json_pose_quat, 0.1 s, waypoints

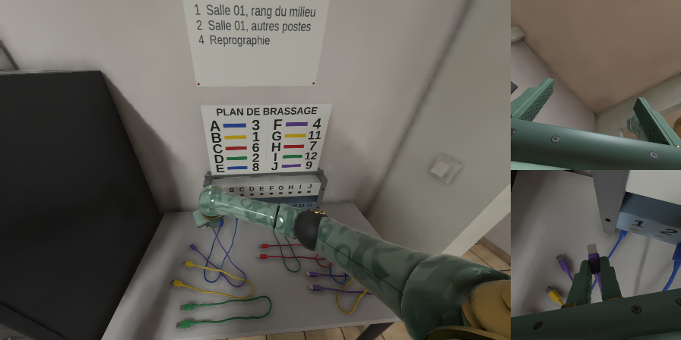R 617 -69 935, 44 7 -89, 15 -99 0, 13. L 219 349 1301, 0 -14 99, -90 -44 -6, 110. Base. Head -25 32. Camera 125 -37 1467, 77 -36 -53, -42 -91 0
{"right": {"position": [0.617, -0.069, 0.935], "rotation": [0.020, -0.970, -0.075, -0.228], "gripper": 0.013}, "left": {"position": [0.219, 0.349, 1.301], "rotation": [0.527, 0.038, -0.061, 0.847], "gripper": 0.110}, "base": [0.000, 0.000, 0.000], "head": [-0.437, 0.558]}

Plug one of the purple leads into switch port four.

{"right": {"position": [0.598, -0.109, 0.955], "rotation": [0.000, -0.973, 0.001, -0.233], "gripper": 0.000}, "left": {"rotation": [0.531, 0.039, -0.059, 0.845]}, "base": [0.000, 0.001, 0.000]}
